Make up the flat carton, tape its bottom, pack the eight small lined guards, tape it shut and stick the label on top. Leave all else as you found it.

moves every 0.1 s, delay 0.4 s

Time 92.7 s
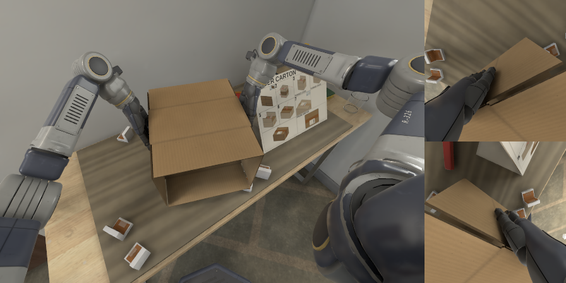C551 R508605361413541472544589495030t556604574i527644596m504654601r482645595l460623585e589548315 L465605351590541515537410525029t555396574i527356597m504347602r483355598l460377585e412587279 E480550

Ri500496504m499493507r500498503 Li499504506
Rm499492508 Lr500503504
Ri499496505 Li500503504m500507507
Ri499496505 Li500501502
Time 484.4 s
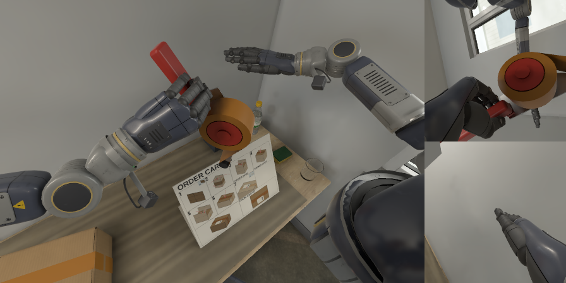C551 R526583371446582519423442528028t556604574i526641600m504653602r482645597l461623585e610570289 L491555319529505595416549523015t516472625i521441625m504442623r489442619l473443609e381544253 E480550

hold
hold
hold
hold
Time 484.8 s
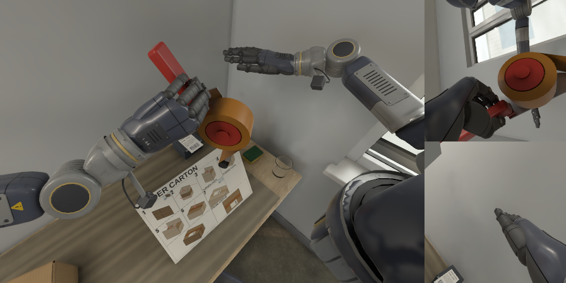C551 R525583371446582519423442528028t556604574i526641600m504653602r482645597l461623585e608570289 L490555319529505596416549523015t516472625i521441625m504442623r489442619l473443609e379544252 E480550

hold
R503500500 L489507515500499500500
L472516528500499501500e484537482
L462520534501498502500e488537483
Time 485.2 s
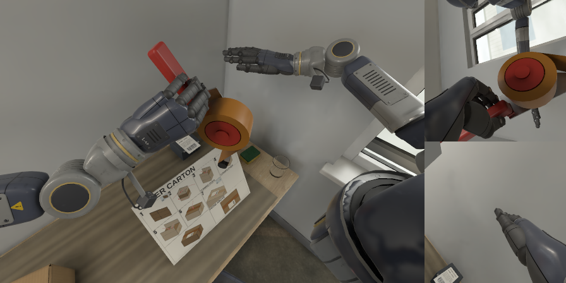C550 R526582372446582519423443528028t556604574i526641600m504653602r482645597l461623585e611570291 L491555319529505596416549523015t516472625i521441625m504442623r489442619l473443609e382544254 E480550

L461520533501498502500e494521489
L463520532500498502500e499502496
L468521531500498502500e502489503
L472522529500498501500
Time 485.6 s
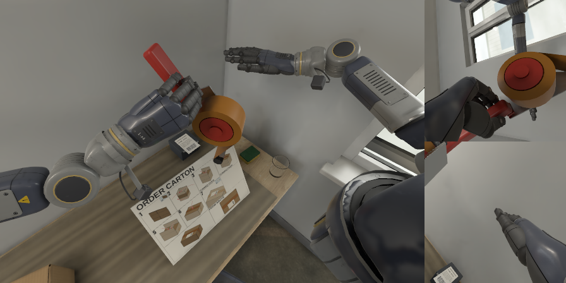C550 R526583372446582519423442528028t556604574i526641600m504653602r482645597l461623585e609570290 L487558324529505596416548523015t516472625i521441625m504442623r489442619l473443608e377552251 E480550

L475525526500498501500
L476529523500498502500
L478532520500498502500
L481536516501498502500
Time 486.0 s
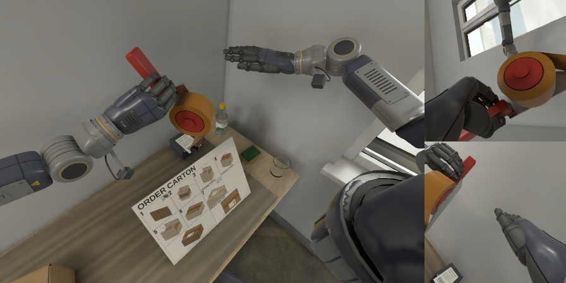C550 R526581372446582519423443528028t556604574i526641600m504653602r482645597l461623585e611570291 L470568341525505597413544520015t516472625i521441625m504442623r489442619l473444608e378554248 E480550

L485539512
L489542509500498501500
L493545506500498502500
L495548503500498502500
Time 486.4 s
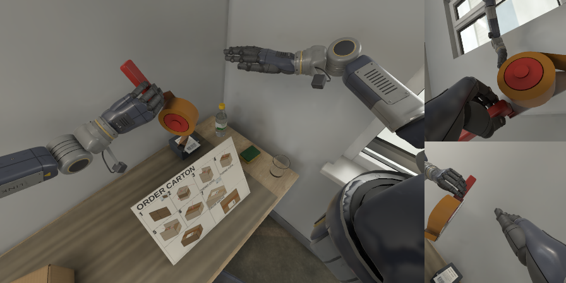C551 R526582372446582519423443528028t556604574i526641600m504653602r482645597l461623585e610570290 L459581352523506597411541518015t516472625i521441625m504442623r489442619l473444608e379554253 E480550

L497550501500498501500
L497551501500498501500
L497552501501499502500
L498551501501499502500
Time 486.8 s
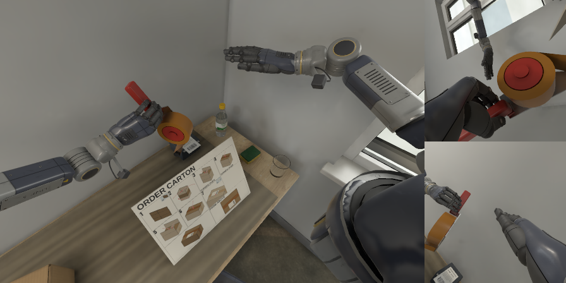C551 R526582372446582519423443528028t556604574i526641600m504653602r482645597l461623585e610570290 L454600357520505598409538517015t516472625i521441625m504442623r489442619l473444608e382564257 E480550

L498550501500498501500
L498545500500498501500
L498537499
L499529499
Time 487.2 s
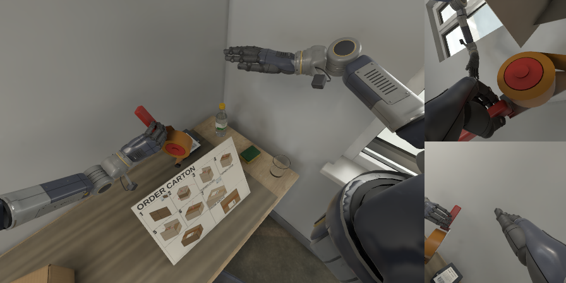C551 R526582372446582519423443528028t556604574i526641600m504653602r482645597l461623585e610570290 L453623358518505598408535515015t516472625i521441625m504442623r489442619l473444608e387579262 E480550

L499522498
L500511498
hold
hold
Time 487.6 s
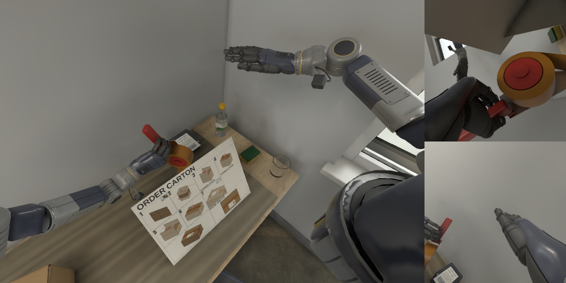C551 R526582372446582519423443528028t556604574i526641600m504653602r482645597l461623585e610570290 L452644359516505599407533514015t516472625i521441625m504442623r489442619l473444608e396592264 E480550

Lt502454475i499515494m501518489r500504499l500501500
hold
hold
L499498499
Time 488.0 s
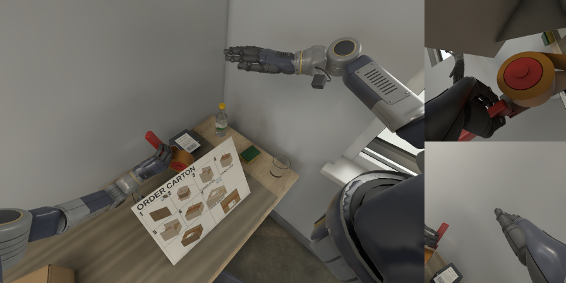C551 R526582372446582519423443528028t556604574i526641600m504653602r482645597l461623585e610570290 L452650359516505599407533514015t516472625i521441625m504442623r489442619l474444608e400596265 E480550

hold
hold
L499498498
hold
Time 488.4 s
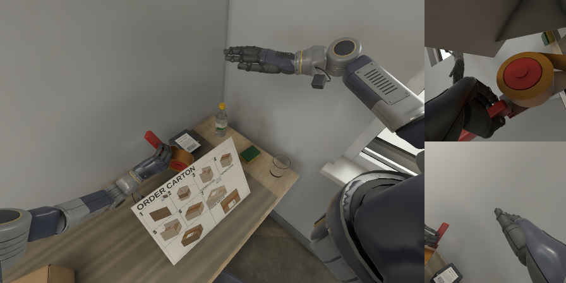C551 R526582372446582519423443528028t556604574i526641600m504653602r482645597l461623585e610570290 L452650359516505599407533513015t516472624i520441625m502442622r488443619l473444609e399596265 E480550

hold
L498506499499499499500
L496513499498498498500
L491511500496495495500
L486505502494492492500
L483502503493490491500t502454476r500505498l500501500
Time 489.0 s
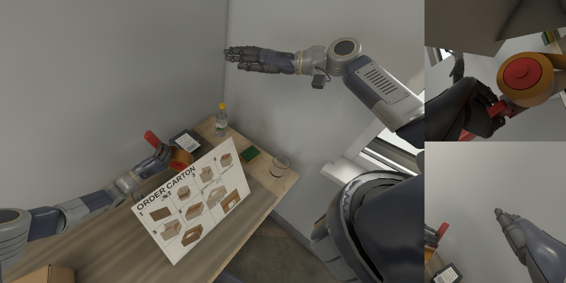C551 R526582372446582519423443528028t556604574i526641600m504653602r482645597l461623585e610570290 L452650359516505599407533513015t516472624i520441625m502442622r488443619l473444609e399596265 E480550

L483502503492490490500e497506489
L483502502492490490500e497505490
L484502502492490491500e497504492
L485504501492490491500
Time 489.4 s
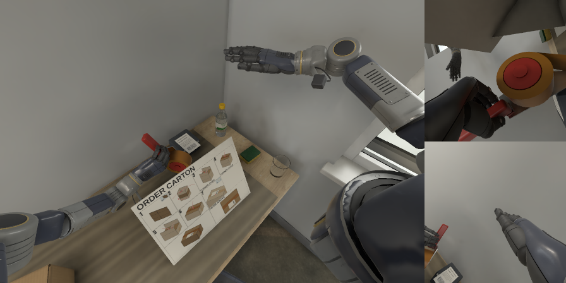C551 R526582372446582519423443528028t556604574i526641600m504653602r482645597l461623585e610570290 L448655360509510599408539505015t516471624i520441625m502442622r488443619l473444609e401599264 E480550

L484504500492490491500
L484504500493491491500
L484505499493491491500
L485506498492490490500
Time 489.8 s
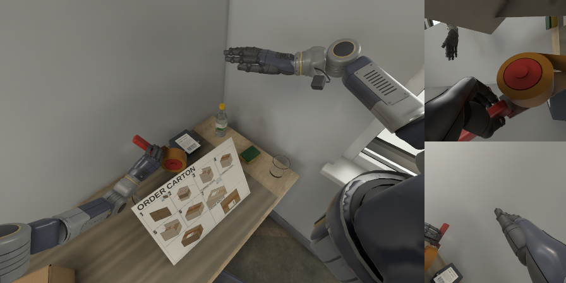C551 R526582372446582519423443528028t556604574i526641600m504653602r482645597l461623585e610570290 L440658362496522598415550485015t515472624i520441625m502442622r488443619l473444609e399602260 E480550

L485506498492490490500t501454476m503518490r501504499l499501500
L485506497493490491500
L485507496493490491500
L487508495492491491500m500517491l500500499
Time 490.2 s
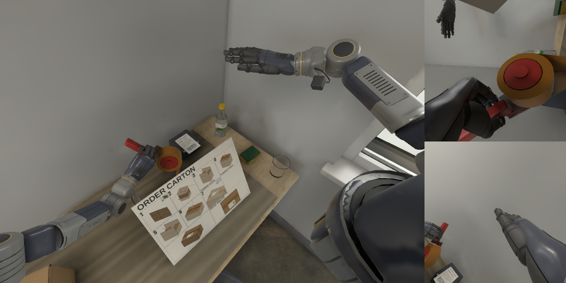C551 R526582372446582519423443528028t556604574i526641600m504653602r482645597l461623585e610570290 L433661363486534593425558468015t515472624i520440625m502442622r488443619l473444609e397604256 E480550

L487508495492491491500
L487508495492491491500m498516491
L487509494493490492500i499514495m495515493l501503500
L489510493493490492500
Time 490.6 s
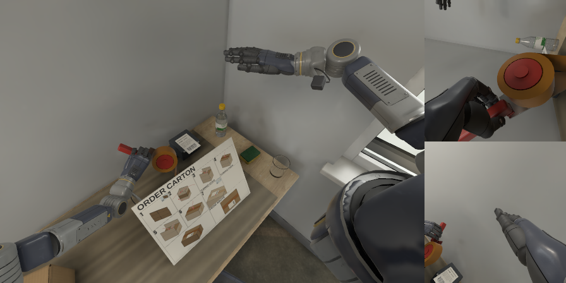C551 R526582372446582519423443528028t556604574i526641600m504653602r482645597l461623585e610570290 L426665362478547585440563450015t516471624i520441625m505442623r488443619l472444609e397606251 E480550

L489509493493490491500i499515494m499517490r500506498l502503499
L490509492493490491500
L490509491492490492500t501455476i500516493m502519488l502502499
L491509490492491491500
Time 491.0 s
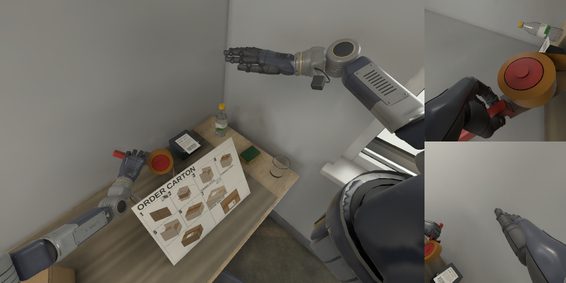C550 R526582372446582519423443528028t556604574i526641600m504653602r482645597l461623585e610570290 L421669361474559577455563437015t516472624i521441625m508441623r488442619l472443609e396609247 E480550

L492510490493491491500
L493510489493490492500m500517490r501506498
L493510489493490492500
L494510489493491491500
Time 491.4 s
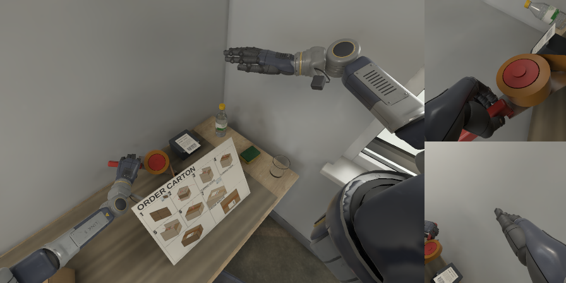C551 R526582372446582519423443528028t556604574i526641600m504653602r482645597l461623585e610570290 L416675357471571565473559424015t515471624i520440626m501442623r488443619l472444608e398613241 E480550

L495510488493491491500t499455476m502518489
L496510488492490491500
L497510487492490492500
L498510487493491492500
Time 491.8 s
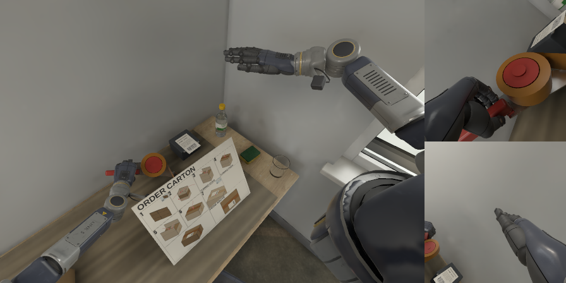C550 R526582372446582519423443528028t556604574i526641600m504653602r482645597l461623585e610570290 L412681352473582550495551414015t516471624i521440625m503442623r488443619l473444608e401617237 E480550

L498509487493491491500i499517493m500517490
L498509486492490491500
L500509486492490492500
L502509486492491492500
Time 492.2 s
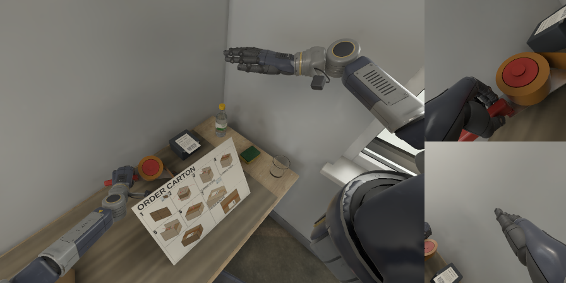C550 R526582372446582519423443528028t556604574i526641600m504653602r482645597l461623585e610570290 L411686347478591536514540409015t516471624i521439625m505442623r488443619l473445608e400616238 E480550

L502508486492491492500
L502507486493491492500e498496505
L503507486493491492500
L503507485492491492500
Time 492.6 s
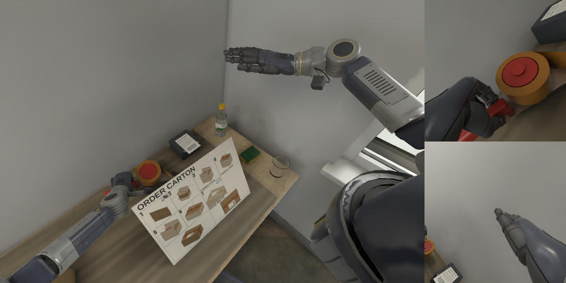C550 R526582372446582519423443528028t556604574i526641600m504653602r482645597l461623585e610570290 L410691341487597522532526409015t516471624i521439625m506441623r488443619l473445608e399615238 E480550

L503506486493491492500
L502503491496495495500r501507497
hold
L499499499500500501500
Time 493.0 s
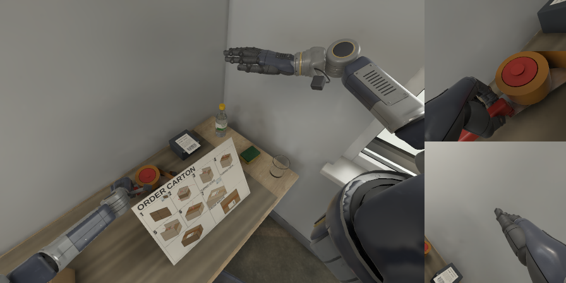C550 R526583372446582519423443528028t556604574i526641600m504653602r482645597l461623585e610570290 L412696335497599510547510412015t517470624i521439625m506441623r488443620l473445608e398614239 E480550

L499499499
hold
Lt497456477l501501500
hold
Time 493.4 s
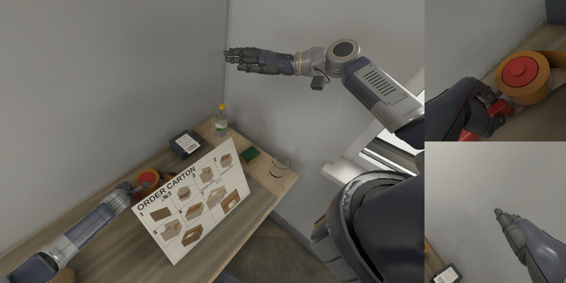C550 R526583372446582519423443528028t556604574i526641600m504653602r482645597l461623585e610571290 L413698331505600503555500416015t517471624i522439625m506441623r488443620l473444608e399614239 E480550

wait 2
L499500499
hold
L500499498
hold
L500500499t497476492i499509498m499509496r500504498
Lt499500500i500501500m500501500r500501500l500499500
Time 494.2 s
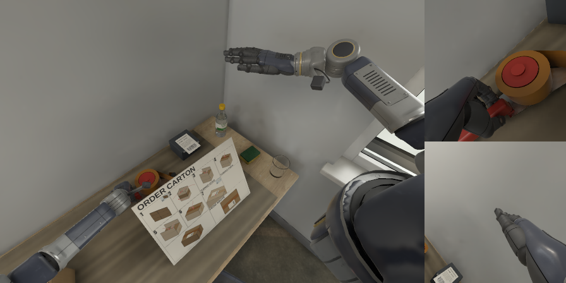C550 R526583372446582519423443528028t556604574i526641600m504653602r482645597l461623585e610570290 L413698331504600503555500416015t516471624i522440625m506441623r489443620l474444609e399615240 E480550

L500499499t500501500i500498500m500499500r500498500l500498500
Lt500502500i500497500m501497500r500497500l500497500
Lt499502499i500496500m501496500r500496500l500496500
Lt499507499i500493500m500491501r500491501l500491500
Lt499512500i500486500m499483502r500487501l499484501
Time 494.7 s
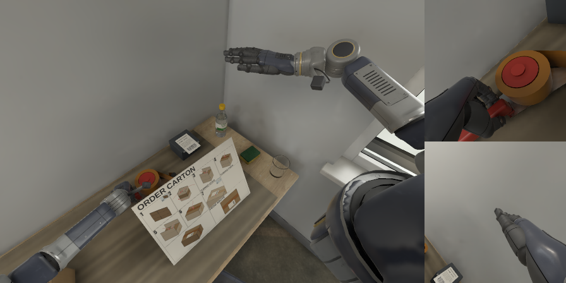C550 R526583372446582519423443528028t556604574i526641600m504653602r482645597l461623585e610571291 L413698331504600503555500416017t517472625i521439626m506441623r488443620l474444609e399615240 E480550

Lt499509500m498487501r500487501l499482501
Lm498493501r499490501l500487500
Lt499500500r499494501l500494499
hold
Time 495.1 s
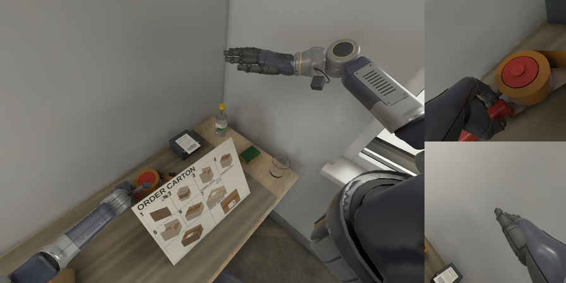C550 R526583372446582519423443528028t556604574i526641600m504653602r482645597l461623585e610571291 L413698331504600503555500416026t516476624i521434626m507436624r488437620l473439609e399615240 E480550

hold
L500488499
L500467499e486489497
L499452498e481484497
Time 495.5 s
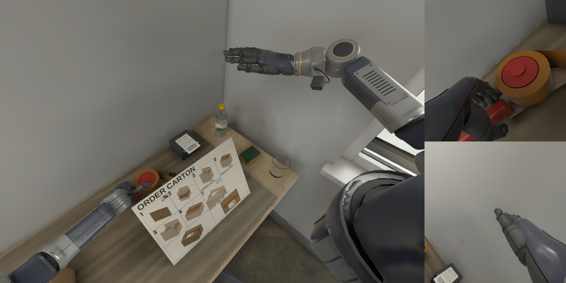C550 R526583372446582519423443528028t556604574i526641600m504653602r482645597l461623585e610571291 L413698331504600503555500416047t515485624i521422626m504423625r488423622l473421609e399615240 E480550

L500449498m500499500e482483498
L500460498
L500481499
hold
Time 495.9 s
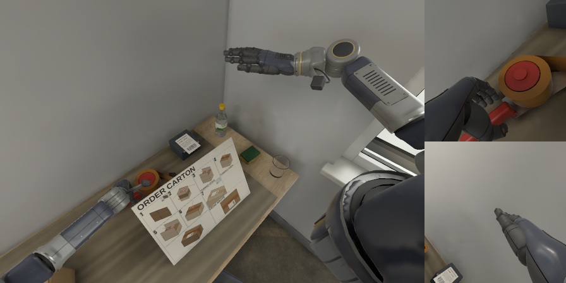C550 R526583372446582519423443528028t556604574i526641600m504653602r482645597l461623585e610570290 L413691331504600503555501416047t515484624i521422626m504423625r487422622l472420609e396613239 E480550

hold
L500499499
Lt500501500i500499500
Lt500507501i500492501m500496501r500505498l500501500
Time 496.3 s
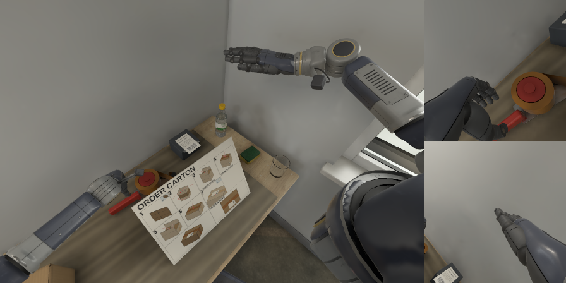C550 R526582372446582519423443528028t556604574i526641600m504653602r482645597l461623585e610570291 L413675331504600503555501416047t515484624i521422626m504422625r487422622l472420609e391607237 E480550

Lt500516501i501483501m501486501r501520488l502515498
Lt500523499i502477499m502478500r502536465l506536482
Lt500520497m502478499r502530452l506537464
Li501490498m501486499r502514461l503522457
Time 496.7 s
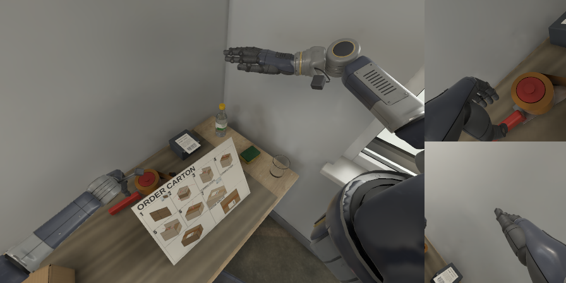C550 R526582372446582519423443528028t556604574i526641600m504653602r482645597l461623585e610570291 L413675331504600503555500416048t515485624i521421626m504422625r487422622l472420609e391607237 E480550

Ll501505471
Ll501500490
Li500499500r500500498l501500498
Ll500500498
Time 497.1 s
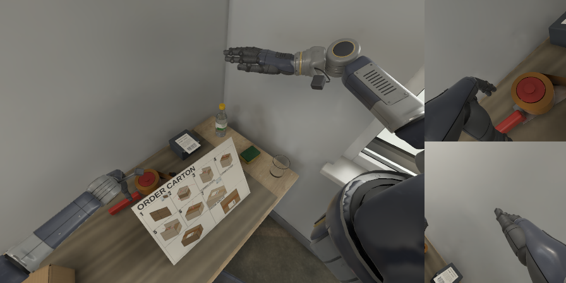C550 R526582372446582519423443528028t556604574i526641600m504653602r482645597l461623585e610570291 L413675331504600503555500416096t515509624i523397625m506398626r490460578l478460581e391607237 E480550

Ll500499497
Ll500500499
Ll500500499
hold
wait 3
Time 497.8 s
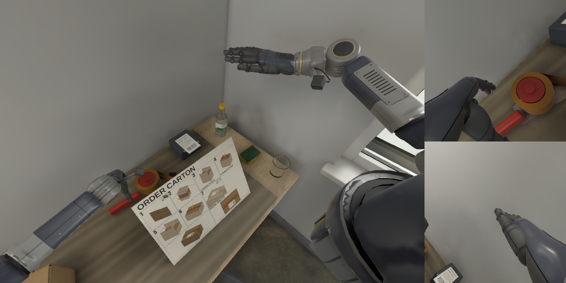C550 R526582372446582519423443528028t556604574i526641600m504653602r482645597l461623585e610570291 L413675331504600503555500416096t515512623i523394624m506394626r490460566l479461559e391607237 E480550

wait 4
L504490502501507500500t500497502i500503501m500503500
L507480505503515500500t500493502i500507501
L508475505504518500500m500504500
L509476505504518500500t500493501i500506500m500504500e485478500
L509476505504518500500t500495500i500504500m500504500
L508476506504518499500t500496500i500505500m500508500
L508476506504518499500t500496500i500505500m500504500
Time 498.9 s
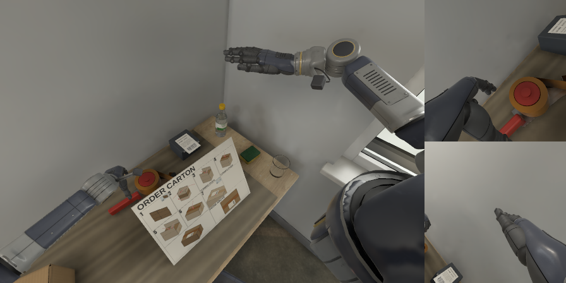C550 R526582372446582519423443528028t556604574i526641600m504653602r482645597l461623585e610570291 L415670333504600505542503409094t515507624i523400625m506397626r490460566l479461559e388605237 E480550

L509476506504518500500t500496500i500505500m500507500
L509476506504518500500t500496500i500505500e488464511
L509476505504519499500t500493500i500505500m500508500e489458513
L509476505504519499500t500496500i500505500m500505500e493455517
